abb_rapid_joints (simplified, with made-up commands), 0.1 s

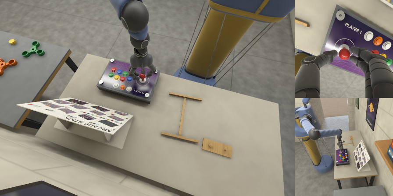R joints 100 60 -122 120 -68 -7 -150, 597 -382 115, -1 0 -100, 46 -89 0, 37, tips 0 -31 177, 15 29 178, -15 29 178. Torso joints 822. Base. Camera 971 -183 765, -36 -17 -92, -40 92 -1
MoveAbsJ [100.3,59.6,-122.0,120.2,-67.9,-6.9,-149.7], v10, fine, tool0;
g_MoveTo 37.3;
Set_thumb [0.0,-30.6,176.9];
Set_index [15.2,29.0,177.9];
Set_middle [-15.2,29.3,178.2];
Set_torso [822.0];
Set_base [0.0,0.0,0.0];

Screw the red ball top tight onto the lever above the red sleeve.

MoveAbsJ [100.5,59.5,-122.2,120.2,-67.8,-6.9,-163.8], v10, fine, tool0;
g_MoveTo 37.5;
Set_thumb [0.0,-30.3,176.8];
Set_index [15.2,29.1,177.8];
Set_middle [-15.2,29.1,178.2];
